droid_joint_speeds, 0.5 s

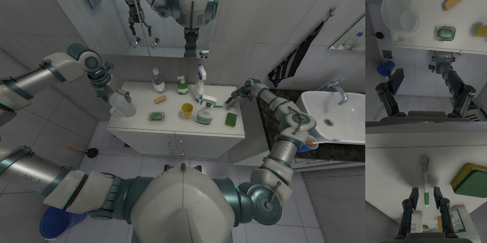R joints 97 45 -113 64 -58 69 -78, 599 -320 885, 0 34 -94, -100 2 0, 36. L joints -18 132 35 107 129 -85 36, 417 308 1160, 0 0 -100, 0 -100 0, 96. Torso joints 341. Base. Camera 81 1 1624, 45 1 -89, 2 -100 0

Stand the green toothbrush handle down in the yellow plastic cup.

[-0.07, -0.01, 0.01, -0.02, -0.01, -0.07, -0.03, 0.63, 0.00, 0.00, 0.00, 0.00, 0.00, 0.00, 0.00, 0.00, 0.000, 0.000, 0.000, 0.000]
